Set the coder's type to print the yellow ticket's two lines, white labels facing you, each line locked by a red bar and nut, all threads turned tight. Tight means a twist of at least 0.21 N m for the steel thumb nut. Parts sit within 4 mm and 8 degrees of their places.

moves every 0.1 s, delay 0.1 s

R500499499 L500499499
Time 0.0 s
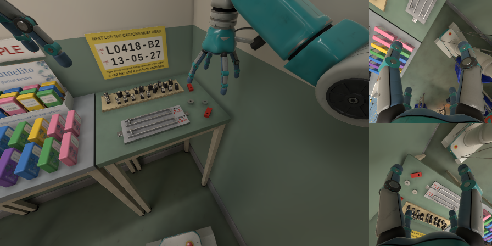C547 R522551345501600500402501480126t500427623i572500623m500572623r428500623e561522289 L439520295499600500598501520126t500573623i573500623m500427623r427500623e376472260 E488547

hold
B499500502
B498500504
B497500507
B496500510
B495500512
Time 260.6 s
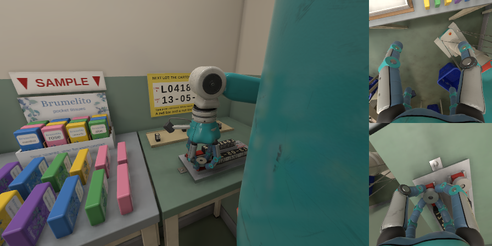C522 R513566333500600500554500584031t500478623i522500623m500522622r478500622e584518344 L413491229500600500551501586126t500573623i573500623m500427623r427500623e396463164 E440522

R500497499500443500500i503500500r497500500
R500498500500443501500m500502501
R500498500500443501500t500499500r498500500
R500499500500443500500
R500499500500443500500
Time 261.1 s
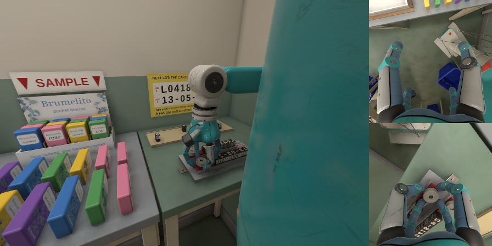C522 R514560332500600500452500588038t500474623i526500623m500526623r475500623e584500349 L414485228499600500551501586126t500573623i573500623m500427623r427500623e397458163 E440522

R501499500500443500500
R501499499500443500500
R501498499500443500500
R500498500500443500500
R500499500500443500500
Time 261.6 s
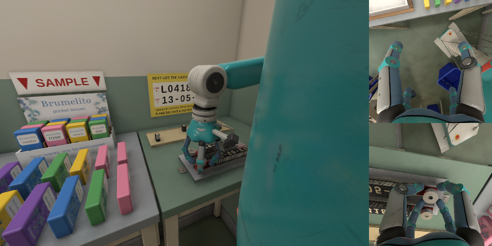C522 R514560332500600500400500500039t500474623i526500623m500526623r474500623e581491353 L414485228499600500551501586126t500573623i573500623m500427623r427500623e397458163 E440522

R500499500500443500500
R501499499500443500500
R501499499500443500500
R500499500500443500500
R500499500500443500500
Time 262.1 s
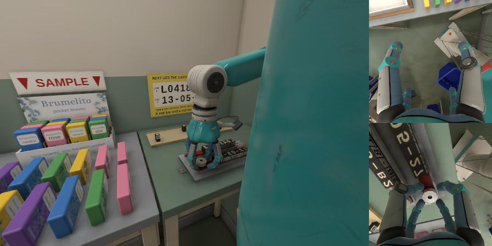C522 R514560332500600500452500412039t500474623i526500623m500526623r474500623e579485355 L414485228499600500551501586126t500573623i573500623m500427623r427500623e397458163 E440522

R501498500500443500500
R501498500500443500500
R500499499500443500500
R500499500500443501500
R500499500500443501500
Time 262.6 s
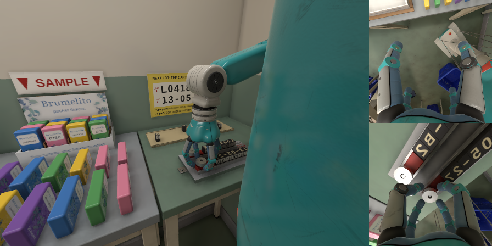C522 R514560332500600500554500416039t500474623i526500623m500526623r474500623e577481356 L414485228499600500551501586126t500573623i573500623m500427623r427500623e397458163 E440522

R501499499500443500500
R501499499500448500500
R501499500500457500500
R500498500500471500500
R500498500500487500500
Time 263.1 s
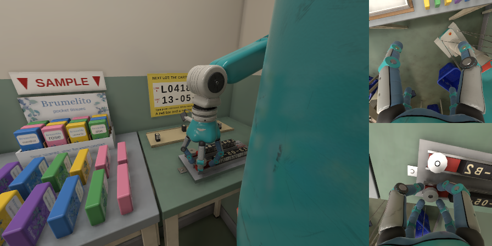C522 R514560332500600500600500492039t500474623i526500623m500526623r474500623e576479356 L414485228500600500551501586126t500573623i573500623m500427623r427500623e397458163 E440522

hold
R501499500
hold
R500499500500502500500t500504500i496500500m500495500r504500500
R500499500500504500500
